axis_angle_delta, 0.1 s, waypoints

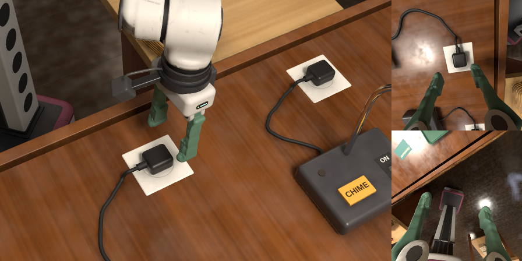R 527 35 306, 0 0 -100, 0 -100 0, 100. L 290 599 81, 9 -7 -99, -64 -77 0, 58. Camera 776 714 793, -57 -10 -81, -24 97 6

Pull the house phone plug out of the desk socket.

right position: 0.0 0.0 0.0
left position: 0.2 -1.8 -1.4; rotation: -0.16 -0.22 -0.96 5.2
